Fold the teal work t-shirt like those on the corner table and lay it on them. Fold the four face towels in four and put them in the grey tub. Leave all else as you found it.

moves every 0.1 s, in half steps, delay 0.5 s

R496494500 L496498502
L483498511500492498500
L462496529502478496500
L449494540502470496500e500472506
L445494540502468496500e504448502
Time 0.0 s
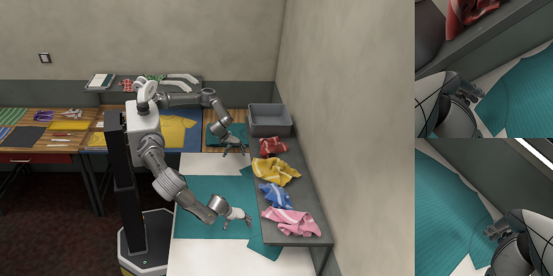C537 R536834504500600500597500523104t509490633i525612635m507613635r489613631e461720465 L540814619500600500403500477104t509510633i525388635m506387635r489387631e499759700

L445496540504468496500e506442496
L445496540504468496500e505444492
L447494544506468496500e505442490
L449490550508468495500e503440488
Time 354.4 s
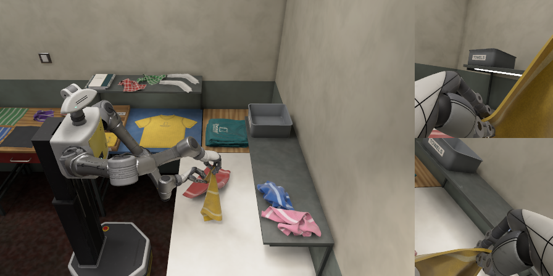C537 R506770538508600503594491534000t519554631i528565638m503549634r489549631e420700462 L497818569585552497469547417000t517460636i526444636m506444637r489448632e400823620

Rt502520489 Lt504465483
Rt502520489 Lt504466483
Rt502520489 Lt504466483
Rt502520489 Lt504466483
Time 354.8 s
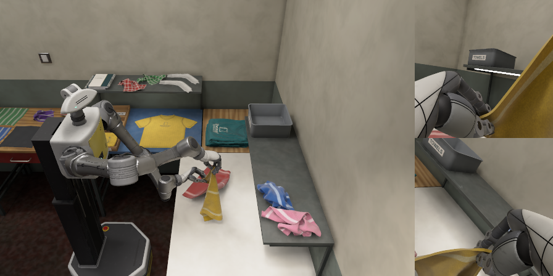C537 R506770538508600503594491534000t519554631i528565638m503549634r489549631e420700462 L497818569585552497469547417000t517456635i525443636m505446637r489448632e400823620

Rt502520489 Lt504466483
Rt502520489 Lt504466483
Rt502520489 Lt504466483
Rt502520489 Lt504466483
Rt502520489 Lt504466483
Rt502520489 Lt504466483
Rt502520489 Lt504466483
Rt502520489 Lt504466483
Rt502520489 Lt504466483
Rt502520489 Lt504466483
Rt502520489 Lt504466483
Rt502520489 Lt504466483
Rt502520489 Lt504466483
Rt502520489 Lt504466483
Rt502520489 Lt504466483
R494500496t502520489 L496494502502502504500t504466483
R487504485t502520489e493500490 L494484502509512509500t504466483
R482508475t502520489e489502483 L492476503515520515500t504466483
R482508473t502520489e486506479 L492474501517522517500t504466483
R480512473t502520489 L492474501517520517500t504466483
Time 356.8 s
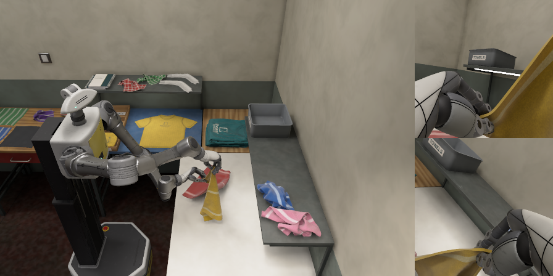C537 R506770538508600503594491534000t519554631i528565638m503549634r489549631e420700462 L497818569585552497469547417000t518455635i526442636m507446637r489448632e400823620

R482510471t502520489 L492474503515520517500t504466483
R482510471t502520489 L492474501515520517500t504466483
R482510471t502520489 L492474501517522517500t504466483
R480510473t502520489 L494474502517522519500t504466483
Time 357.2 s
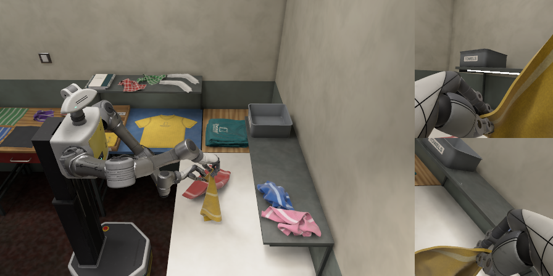C537 R503771534508600503594491534000t519554631i528565638m503549634r489549631e418700460 L495815569580560494457550425000t518455635i526442636m507446637r489448632e401823624

R480510473t502520489 L494476502515520519500t504466483e525480518
R482510473t502520489 L492476501515520517500t504466483
R482512475500502500500t502520489 L492474501515522517500t504466483
R480514477t502520489 L492476501515522517500t504466483
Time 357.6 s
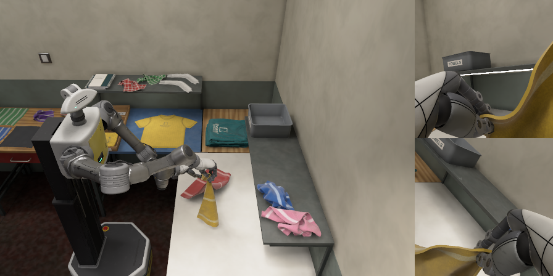C537 R500774527509600503594491534000t519554631i528565638m503549634r489549631e414702454 L494810568570570490440552439000t518455635i526442636m507446637r489448632e403822628

R478516479502502500500t502520489 L488476501513524515500t504466483
R476518480502504498500t502520489 L486476501513526515500t504466483e526476524
R477520482500504498500t502520489 L486476501513526515500t504466483e534468530
R477520482500504498500t502520489 L486476501511524515500t504466483e532468524
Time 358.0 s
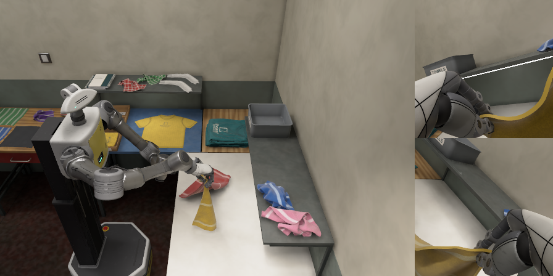C537 R496777521509600503594491534000t519554631i528565638m503549634r489549631e409703449 L492806568559580489424549457000t518455635i526443636m507445637r489448632e408818632

R477520482t502520489 L486478501511524515500t504466483
R477518482500504498500t502520489 L484478499511526517500t504466483
R476518480t502520489 L484476499511526517500t504466483e527468516
R477520482500504498500t502520489 L486476499513526515500t504466483e534460522
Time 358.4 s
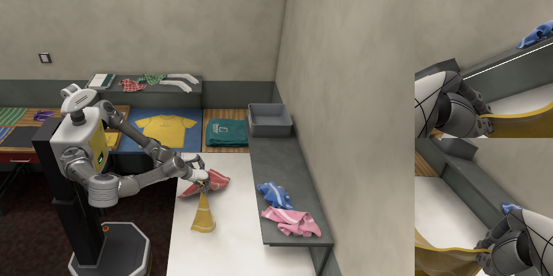C537 R492781516510599504594490531000t519554631i528565638m503549634r489549631e405707444 L490802567547588489413544477000t518455635i526443636m507445637r489448632e412814636

R479520481502504498500t502520489 L486476499513526515500t504466483e531460516
R479520481502504498500t502520490 L486478501511526515500t504466483e525466508
R478518479t502520490 L486478499511524515500t504466483e522468504
R481516485500502498500t502520489 L488480501509520513500t504466483
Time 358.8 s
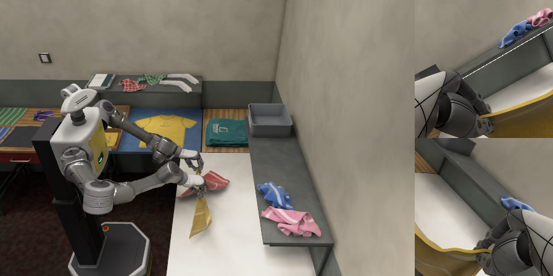C537 R488785512511599503595488529000t519554631i528565638m503549634r489549631e401710439 L486798567534594489406534498000t518455635i526443636m507445637r489448632e418809640

R487506493t502520489 Lt504466483
Rt502520489 Lt504466483
Rt502520489 L498498504500500500500t504466483
R500498500t502520489 Lt504466483
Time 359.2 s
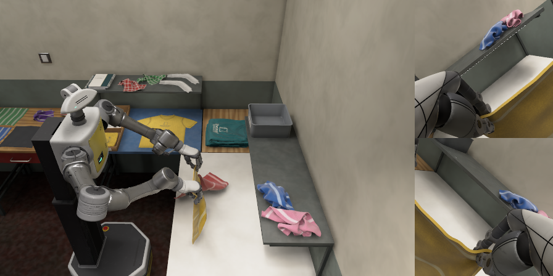C537 R483790507513599504596487526000t519554631i528565638m503549634r489549631e397714435 L483794567522597493404523519000t518455635i526443636m507445637r489448632e424801644

Rt502520489 Lt504466483
Rt502520489 Lt504466483
R498498500t502520489 Lt504466483
Rt502520489 Lt504466483
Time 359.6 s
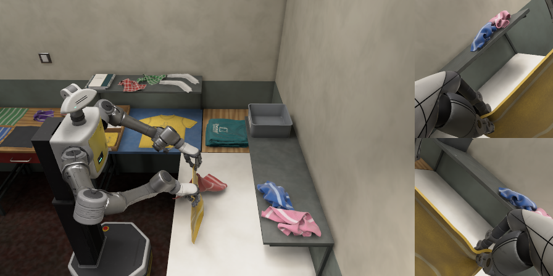C537 R481792506514599504596486525000t519554631i528565638m503549634r489549631e395716433 L482792566517598495405517526000t518455635i526442636m507445637r489448632e426798644

Rt502520489 Lt504466483
Rt502520489 Lt504466483
Rt502520489 Lt504466483
Rt502520489 Lt504466483
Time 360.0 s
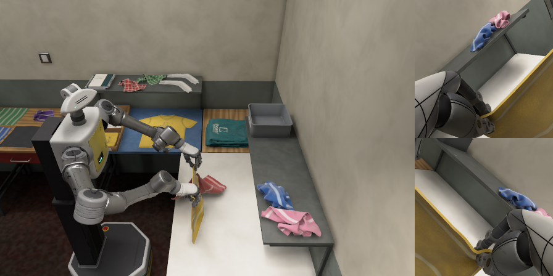C537 R482792506514599504596486525000t519554631i528565638m503549634r489549631e395716433 L482792566517598495405517526000t518455635i526442636m507445637r489448632e426797644

Rt502520489 Lt504466483
Rt502520489 Lt504466483
Rt502520489 Lt504466483
Rt502520489 Lt504466483
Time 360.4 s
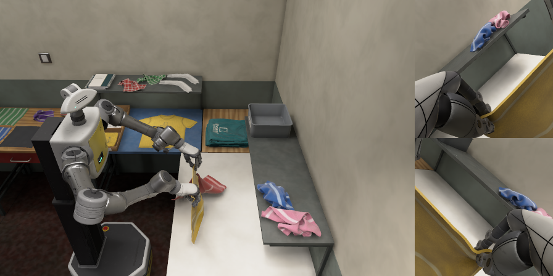C537 R481792506514599504596486525000t519554631i528565638m503549634r489549631e395716433 L482792566517598495405517526000t518455635i526442636m507445637r489448632e426797644

Rt502520489 Lt504466483
Rt502520489 Lt504466483
Rt502520489 Lt504466483
R502494498498498500500t502520489 L494496500500496500500t504466483
R509486491498492500500t502520489 L487486493502490502500t504466483
R517478485498486500500t502520489 L483480485502484502500t504466483
R517476483498482500500t502520489 L483476481502482502500t504466483
R517474485496482498500t502520489 L481476481504482502500t504466483e519478459
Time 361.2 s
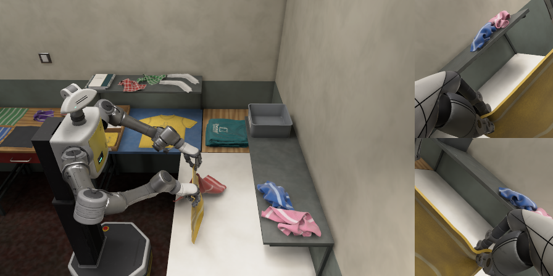C537 R481792506514599504596486525000t519554631i528565638m503549634r489549631e395716433 L482792566517598495405517526000t518455635i526442636m507445637r489448632e426797644

R519474487496484498500t502520489e503472512 L481476481504482502500t504466483e526464468
R519474487498484498500t502520489e505468514 L481474481502482502500t504466483e537438489
R519474487498482500500t502520489 L481474481502482502500t504466483e553394516
R513478489496486500500t502520489 L485480487502486502500t504466483e550390526
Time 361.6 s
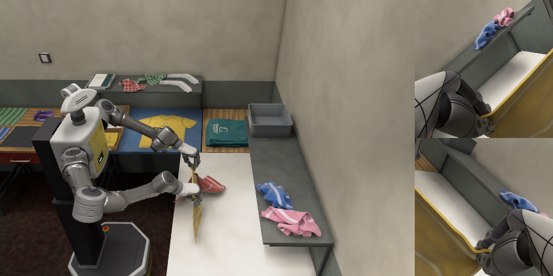C537 R484789503513599504594486533000t519554631i528565638m503549634r489549631e394714434 L480789564516599498403516519000t518455635i526442636m507445637r489448632e428796639

R506486496498494498500t502520489 L492488499t504466483e525438516
Rt502520489 L496494502500498502500t504466483e506482506
Rt502520489 L496498502t504466483e502494500
Rt502520489 Lt504466483
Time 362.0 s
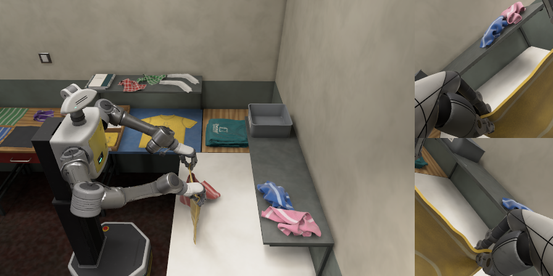C537 R488785500513599504588486545000t519554631i528565638m503549634r489549631e393708435 L476784559515599502401515506000t518455635i526443636m507445637r489448632e433788633

R500498500t502520489 Lt504466483
Rt502520489 Lt504466483
Rt502520489 Lt504466483
Rt502520489 Lt504466483
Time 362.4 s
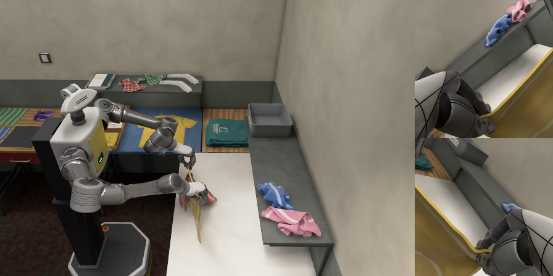C537 R490783499513599504586486549000t519554631i528565638m503549634r489549631e393705436 L475782557514599504401514501000t518455635i526442636m507445637r489448632e440774636

Rt502520489 Lt504466483
Rt502520489 Lt504466483
Rt502520489 Lt504466483
Rt502520489 Lt504466483
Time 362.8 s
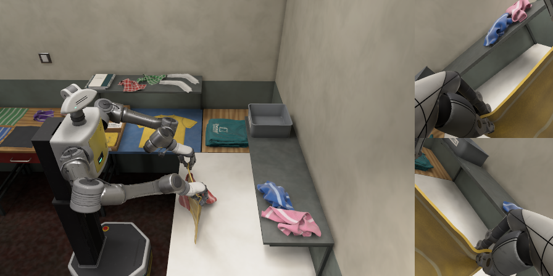C537 R490783499513599504586486549000t519554631i528565638m503549634r489549631e393705437 L475782557514599504401514501000t518455635i526442636m507445637r489448632e440774636

Rt502520489 Lt504466483
Rt502520489 Lt504466483
Rt502520489 Lt504466483
Rt502520489 Lt504466483
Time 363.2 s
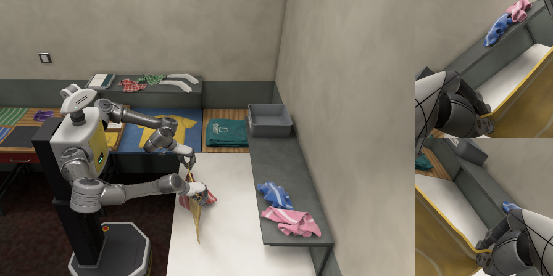C537 R490783499513599504586486549000t519554631i528565638m503549634r489549631e393705437 L475782557514599504401514501000t518455635i526442636m507445637r489448632e440774636

Rt502520489 Lt504466483
Rt502520489 Lt504466483
Rt502520489 Lt504466483
Rt502520489 Lt504466483
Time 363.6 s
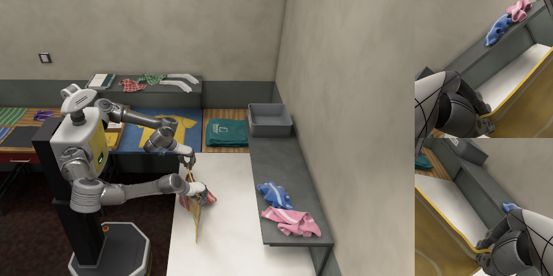C537 R490783499513599504586486549000t519554631i528565638m503549634r489549631e393705437 L475782557514599504401514501000t518455635i526442636m507445637r489448632e440774636

Rt502520489 Lt504466483
Rt502520489 Lt504466483
Rt502520489 Lt504466483
Rt502520489 Lt504466483
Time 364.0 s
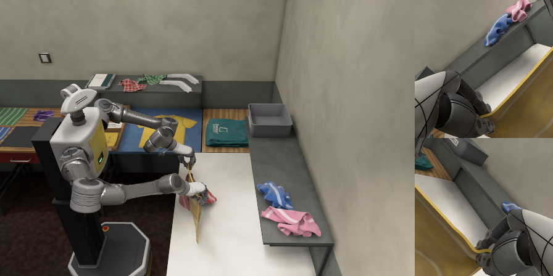C537 R490783499513599504586486549000t519554631i528565638m503549634r489549631e393705437 L475782557514599504401514501000t518455635i526442636m507445637r489448632e440774636

Rt502520489 Lt504466483
Rt502520489 Lt504466483
Rt502520489 Lt504466483
Rt502520489 Lt504466483
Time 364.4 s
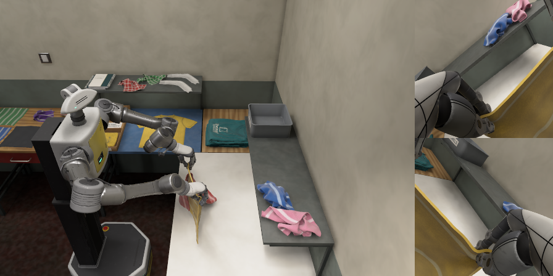C537 R490783499513599504586486549000t519554631i528565638m503549634r489549631e393705437 L475782557514599504401514501000t518455635i526442636m507445637r489448632e440774636

Rt502520489 Lt504466483
Rt502520489 Lt504466483
Rt502520489 Lt504466483
Rt502520489 Lt504466483
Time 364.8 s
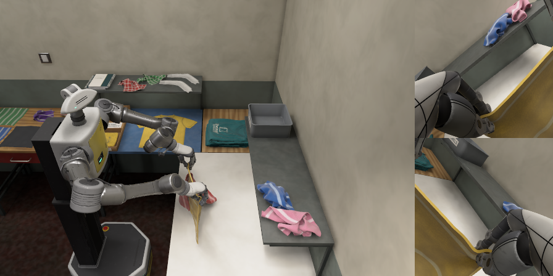C537 R490783499513599504586486549000t519554631i528565638m503549634r489549631e393705437 L475782557514599504401514501000t518455635i526442636m507445637r489448632e440774636

Rt502520489 Lt504466483
Rt502520489 Lt504466483
Rt502520489 Lt504466483
R493498517498502500500t502520489 L499498520500504500500t504466483e502488528
R487498541498506500500t502520489 L501500546500508500500t504466483e503468568
R484498559500510500500t502520489 L501500566500510500500t504466483e501452592
R483498565500510500500t502520489 L501500572498510502500t504466483e495444599
R481498566500510500500t502520489 L501498570498510502500t504466483e487458593
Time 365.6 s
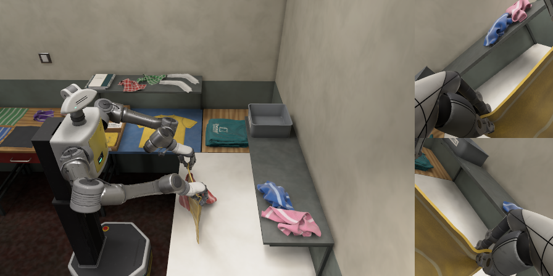C537 R490783499513599504586486549000t519554631i528565638m503549634r489549631e393705437 L475782557514599504401514501000t518455635i526442636m507445637r489448632e440774636

R480498562500510498500t502520489 L501498568500510500500t504466483e478482584
R491510549500508498500t502520489 L506510556500508500500t504466483e476502562
R506530532500506500500t502520489 L515526537500506502500t504466483
R523542516t502520489 L526540524500504500500t504466483
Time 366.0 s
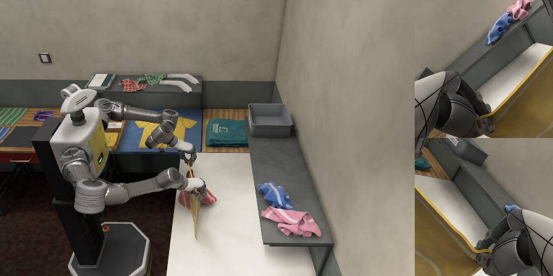C537 R488783508513599503589487545000t519554631i528565638m503549634r489549631e396706437 L476783567514599503401514506000t518455635i526442636m507445637r489448632e440768648

R533548508500500498500t502520489 L533548514500502498500t504466483
R534546502500500494500t502520489 L535550508500500496500t504466483
R532542498t502520489 L532546504500500494500t504466483
R525532480500502494500t502520489 L525536486502502494500t504466483
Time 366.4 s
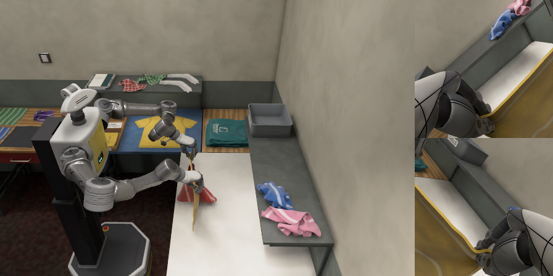C537 R485785519514599502591486539000t519554631i528565638m503549634r489549631e402709441 L477784579514599502402514512000t518455635i526442636m507445637r489448632e437763665

R515520457t502520489 L515522463t504466483
R510512437502502496500t502520489 L510512445500502498500t504466483e519504451
R507508433t502520489 L510508439t504466483e518500449
R507508435500504498500t502520489 L512510439500504498500t504466483
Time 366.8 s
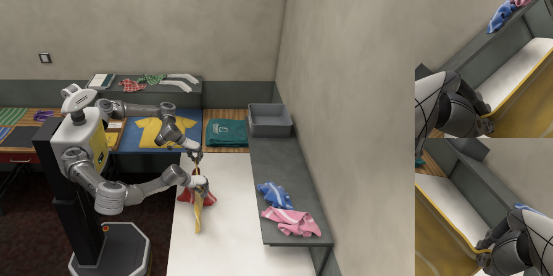C537 R492795521515599502591485538000t519554631i528565638m503549634r489549631e409716443 L485795581515599502402515513000t518455635i526442636m507445637r489448632e434768668

R510508437t502520489 L512510443t504466483
R508508439t502520489e481502485 L510510443500502496500t504466483
R508506437500502498500t502520489e481500487 L510510443t504466483
R507508435500504498500t502520489e483506487 L510510441500504498500t504466483
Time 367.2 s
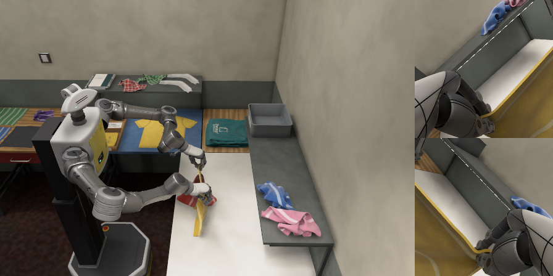C537 R496800512518598503591483538000t519554631i528565638m503549634r489549631e408722441 L489799572518598503402517514000t518455635i526442636m507445637r489448632e436770662

R507508435t502520489e485506489 L510508441t504466483
R508508437500502498500t502520489e487504491 L510508441t504466483
R508508437t502520489e487506491 L510510443498502496500t504466483
R508506437498504498500t502520489e489504493 L512510441498504496500t504466483
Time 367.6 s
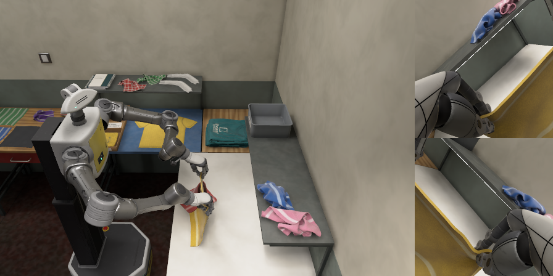C537 R498802498518598503591482537000t519554631i528565638m503549634r489549631e402722436 L492802558519598503403518515000t518455635i526442636m507445637r489448632e439771649

R508506439498504498500t502520489e494508494 L510510443t504466483
R505504454t502520489e496506496 L507506459500502498500t504466483
R500502476500502498500t502520489e502506500 L503502482t504466483
R500498496t502520489e506500504 L498500500t504466483
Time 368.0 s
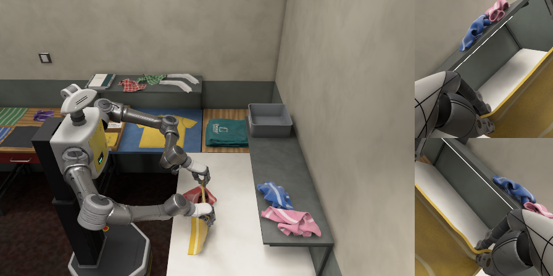C537 R499804485519598503592481535000t519554631i528565638m503549634r489549631e398723433 L494804545519598503403518516000t518455635i526442636m507445637r489448632e441771636

Rt502520489e506500504 Lt504466483
Rt502520489 Lt504466483
Rt502520489 Lt504466483
Rt502520489 Lt504466483
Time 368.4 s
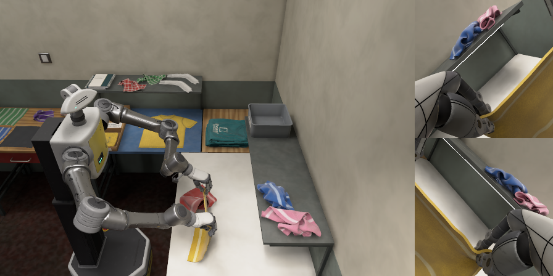C537 R501806474520598502592480534000t519554631i528565638m503549634r489549631e395724431 L497806534521598503404520518000t518455635i526442636m507445637r489448632e441771625

Rt502520489 Lt504466483
Rt502520489 Lt504466483
Rt502520489 Lt504466483
Rt502520489 Lt504466483
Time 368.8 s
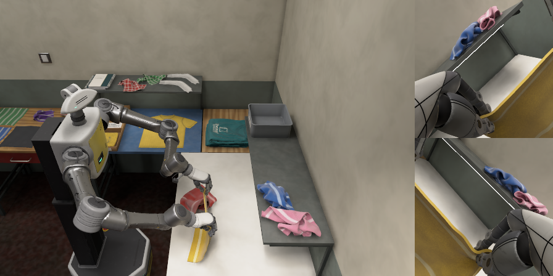C537 R501806474520598502592480533000t519554631i528565638m503549634r489549631e394724431 L496806534521598502404520518000t518455635i526442636m507445637r489448632e441771625

Rt502520489 Lt504466483
Rt502520489 Lt504466483
R506502498t502520489 L506504502t504466483
R522516492500504496500t502520489 L524516498500504496500t504466483
R533526490500504494500t502520489 L538526495500506494500t504466483
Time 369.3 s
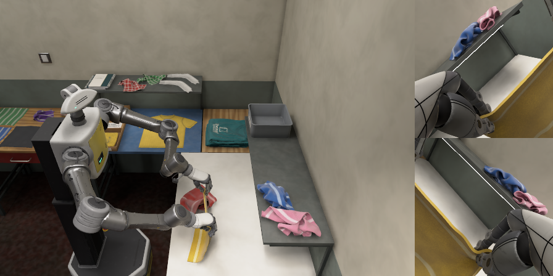C537 R501806474520598502592480533000t519554631i528565638m503549634r489549631e394724431 L496806534521598502404520518000t518455635i526442636m507445637r489448632e441771625

R537532489500504494500t502520489 L544532495500506494500t504466483
R539530489499506492500t502520489 L544532495500504494500t504466483
R537528489499506492500t502520489 L542530495500504494500t504466483e496504478
R537528489499504492500t502520489 L540528497500504494500t504466483e496502478
R538528495499504492500t502520489 L542528501499504492500t504466483
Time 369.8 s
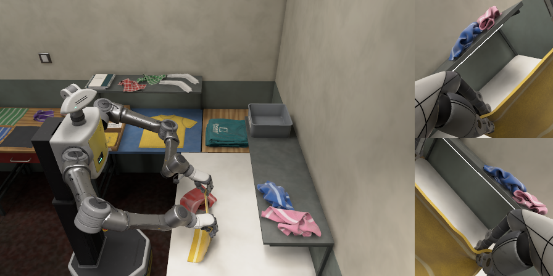C537 R503808473521598502592479533000t519554631i528565638m503549634r489549631e396726432 L499807533522598502404521519000t518455635i526442636m507445637r489448632e440771624

R540528499499502492500t502520489 L542532503499502492500t504466483
R540528499499502490500t502520489 L542534505499502492500t504466483
R540528501499502490500t502520489 L541532507499502490500t504466483
R540528501499502492500t502520489 L540530505499502490500t504466483
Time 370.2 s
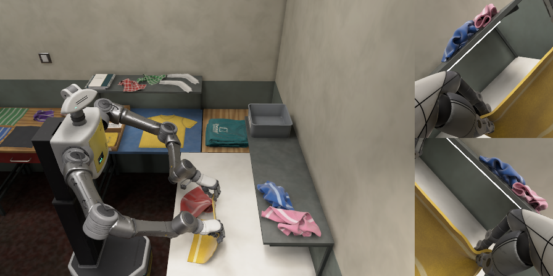C537 R512815471525597502592475530000t519554631i528565638m503549634r489549631e400736433 L509814531525597502405524522000t518455635i526442636m507445637r489448632e440772620

R540526501499500492500t502520489 L543532507499500490500t504466483
R540526501499500490500t502520489 L543534507499500490500t504466483
R532522502499502492500t502520489 L532526506499500492500t504466483
R514510501t502520489 L515512507t504466483
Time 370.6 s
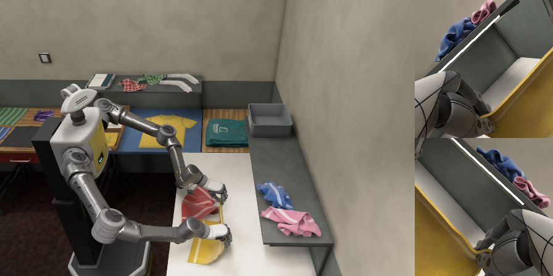C537 R521822470530595502591471529000t519554631i528565638m503549634r489549631e405748436 L519821530530595501407529523000t518455635i526442636m507445637r489448632e438774615

R502498500t502520489 Lt504466483
Rt502520489 L494498506t504466483
Rt502520489 Lt504466483
R498498500t502520489 Lt504466483
